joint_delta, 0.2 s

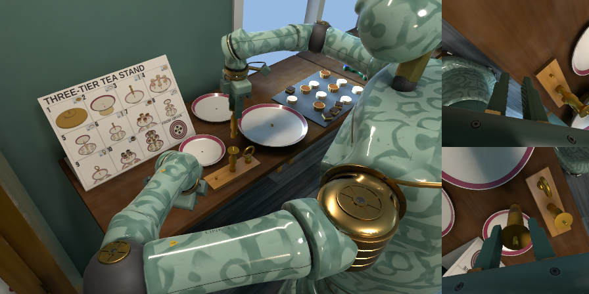R joints 95 34 -81 101 128 -119 -127, 489 -139 179, 0 0 -100, -82 58 0, 35. L joints 99 52 -110 120 96 -56 104, 442 142 85, 14 -39 -91, 31 -85 42, 18. Torso joints 294. Base. Camera 87 555 752, 41 -62 -67, -84 -55 0

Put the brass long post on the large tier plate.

R479592527544506483409490 L500500500500500499501500
